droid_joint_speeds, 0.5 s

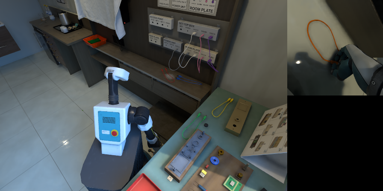R joints 26 13 26 142 3 -118, 247 -303 1, -25 0 -97, 89 -40 -23, 2, tips 18 34 107, 18 59 108, 6 43 74, -10 40 66, -21 39 60. Torso joints 12. Base. Camera -501 -353 1643, 71 16 -68, 15 -99 -7

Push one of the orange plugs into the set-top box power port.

[0.00, 0.00, 0.00, 0.01, 0.00, -0.01, 0.98, -0.001, -0.008, 0.000, 0.001, -0.012, 0.000, 0.000, 0.000, 0.000, 0.000, 0.000, 0.000, 0.000, 0.000, 0.000, 0.000, 0.000, 0.000, 0.000]
